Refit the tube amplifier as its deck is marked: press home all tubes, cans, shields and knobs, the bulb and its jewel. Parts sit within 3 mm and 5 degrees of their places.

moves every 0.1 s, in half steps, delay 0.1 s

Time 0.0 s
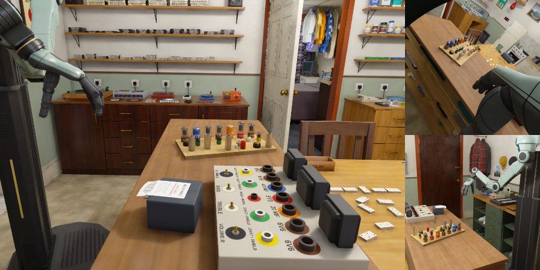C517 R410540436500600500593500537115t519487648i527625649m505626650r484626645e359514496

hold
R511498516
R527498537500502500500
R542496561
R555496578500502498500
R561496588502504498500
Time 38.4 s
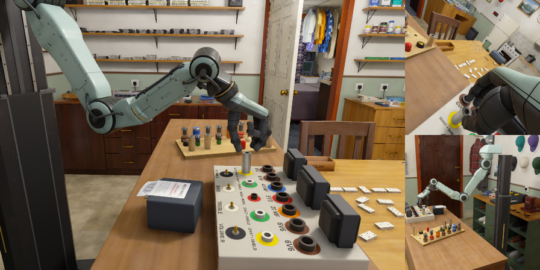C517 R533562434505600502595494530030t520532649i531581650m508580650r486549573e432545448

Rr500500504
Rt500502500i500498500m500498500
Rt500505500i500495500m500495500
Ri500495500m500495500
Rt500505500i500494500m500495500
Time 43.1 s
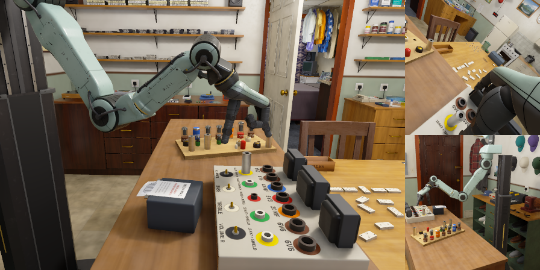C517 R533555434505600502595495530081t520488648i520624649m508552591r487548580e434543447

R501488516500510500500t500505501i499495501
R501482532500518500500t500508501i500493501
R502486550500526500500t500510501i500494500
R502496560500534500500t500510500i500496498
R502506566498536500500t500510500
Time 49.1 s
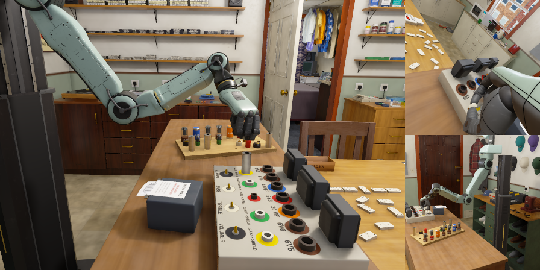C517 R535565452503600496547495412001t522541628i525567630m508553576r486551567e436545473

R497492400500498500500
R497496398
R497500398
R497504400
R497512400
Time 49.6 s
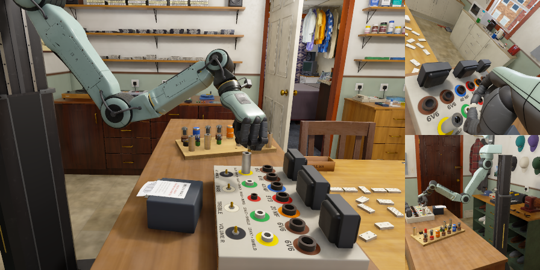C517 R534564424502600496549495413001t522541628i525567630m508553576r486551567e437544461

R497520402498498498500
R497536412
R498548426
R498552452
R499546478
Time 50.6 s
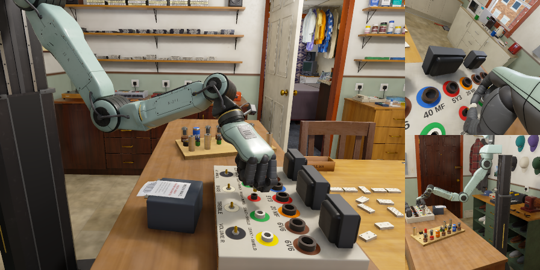C517 R533578396503600495549495413001t522541628i525567630m508553576r486551567e434544450

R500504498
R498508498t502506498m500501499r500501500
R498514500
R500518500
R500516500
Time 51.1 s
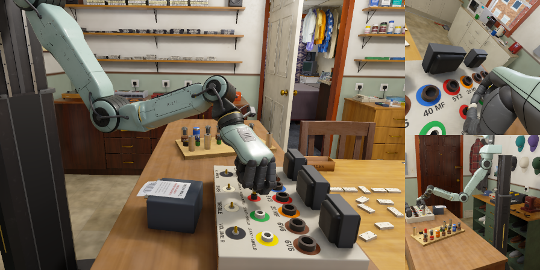C517 R532580395502600495549495413001t523541628i525567630m508554575r486552567e433545450

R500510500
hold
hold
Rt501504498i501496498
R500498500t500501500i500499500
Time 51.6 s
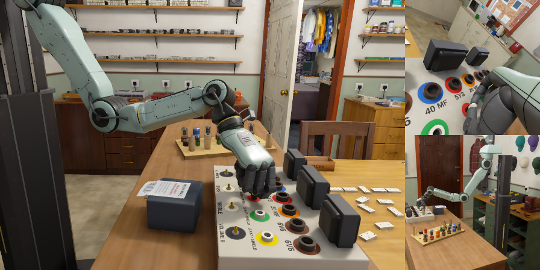C517 R533582395503600495549495413001t523541628i525567630m508554575r486552567e433545450

Rt500499500i500501500
hold
Rt500499500
R500496498i500501500
R500488498t500497500i499503500
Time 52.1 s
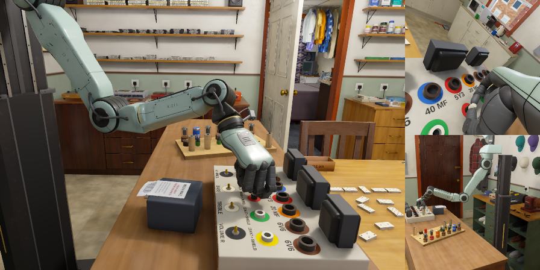C517 R533582395503600495549495413004t523539629i525568631m508554575r486552567e433545450

R500482500t500496499i499504499
R500476502t500498500m500499502r500499502
R500474504500498500500t500501500i500503500m500499507r500498506
R500484502r500499506
Rt500502500i500502501m500500507r500499507
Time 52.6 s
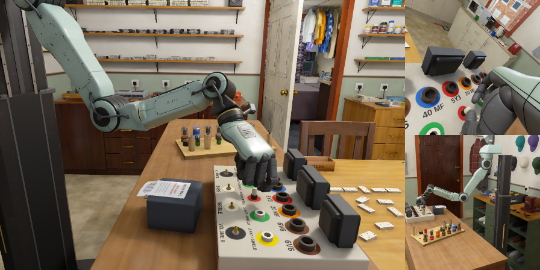C517 R532577396503600495550495413008t523536628i524573630m508553578r487551570e434544450

Rm500500507r500499506
Rm500499506r500498505
Rm500500503r500499503
Rm500500502
Rt499503500i500496500r500500501
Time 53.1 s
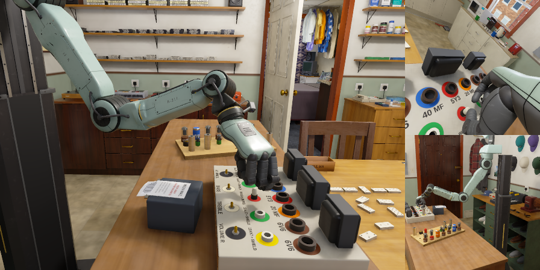C517 R532576396503600495550495414007t523538628i524575631m508553588r487549579e434544450

Rt499504500i500495500
R498500498i501495500
Rt500503501i500495500
R500500500i500495500
Rt500503500i500495500
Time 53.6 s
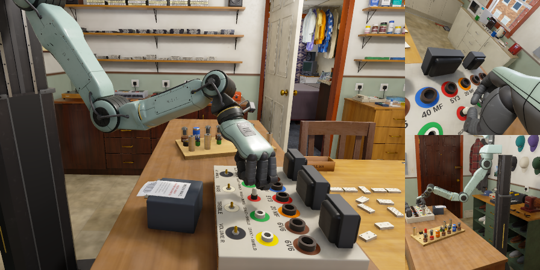C517 R532576395503600495550495414000t522542629i524568631m508553589r487548580e434544449

Rt500504500i501495500
Rt500505499
R500502500t500505500
R500508500t500505499
R500510500t501505497i501493496m500500499r500500499
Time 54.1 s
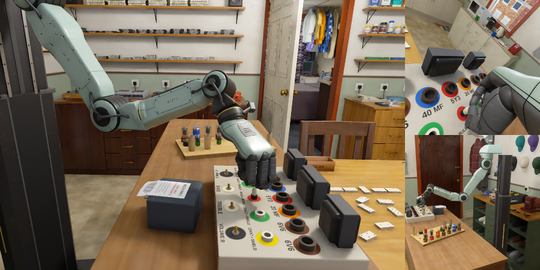C517 R532576395503600495550495414000t522547629i525563632m508553589r487548580e434544450

R500508500t501502498i501496498m500500496r500500496
R498510500i500497498
R498518500t500501499m500500496r500500496
R496528502t502511495i502490494m500500497r500501497
R496536502t503520489i504481488m500500496r500501497
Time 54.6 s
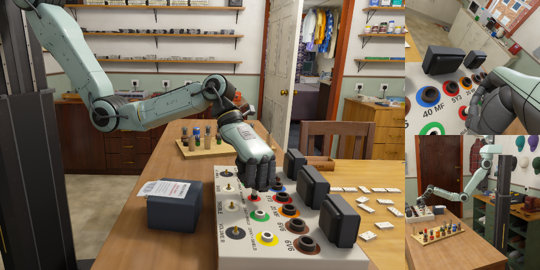C517 R533578395504600495550494414000t522548627i525562630m508553584r487549575e433545450

R496538502t505524485i506477483m500500496r500501497
R496536504t505523486i505477484m500500496r500501497
R498528504m500500496r500501497
R498514504i505477485r500501497
R500492504m500501497r500501497
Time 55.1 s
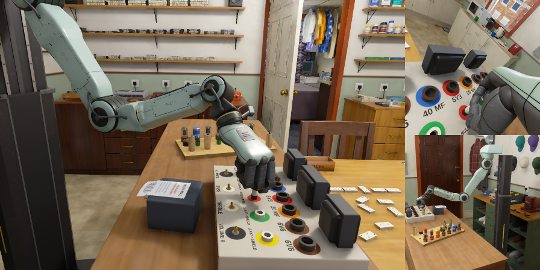C517 R532579395504600495550494414000t522550626i526562629m508553578r487551570e433545450

R500468502i505477484
R500458500
R498474500
R498494498
hold
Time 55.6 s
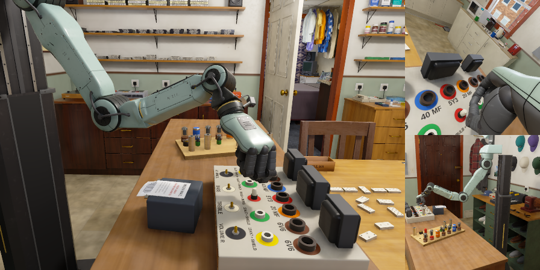C517 R532572396503600495550495414000t522549627i526561630m508554576r486551568e435544449

hold
hold
Rt503517489i504483487m500501498r500501498
Rt503514494i502487496m500499503r500501499
Rt502494513i499510515m499496523r500500501
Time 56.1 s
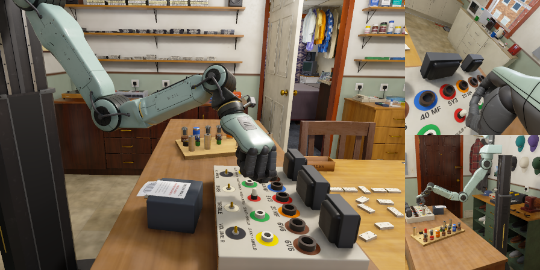C517 R532573395503600495550495414000t522549627i525561630m508554575r486552567e435544449

Rt499463523i499543523m498516559r500498506
Rt497445518i504562514m499556568r500497509
Rt497447505i505547502m501574546r500497511
Rt499470497i506523496m502555515
Rt500487497i503508498m501525500
